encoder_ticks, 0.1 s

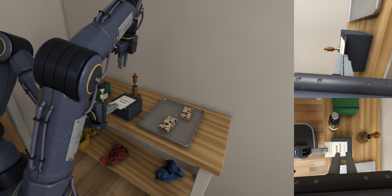R joints -29 20 -9 55 -3 95 -74, 489 -120 262, 20 29 -93, 98 0 21, 13. L joints -47 44 20 116 -119 83 44, 437 -113 80, 99 -6 -13, -13 1 -99, 0. Torso joints 351. Base. Camera -5 -508 460, 77 41 -49, 49 -87 6
1720,2274,1942,2678,2010,3127,1201,13,1516,2549,2277,3371,698,2997,2552,0,351,0,0,2048

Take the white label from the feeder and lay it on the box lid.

1720,2275,1942,2677,2010,3128,1201,13,1517,2549,2278,3373,702,2994,2551,0,350,0,0,2048
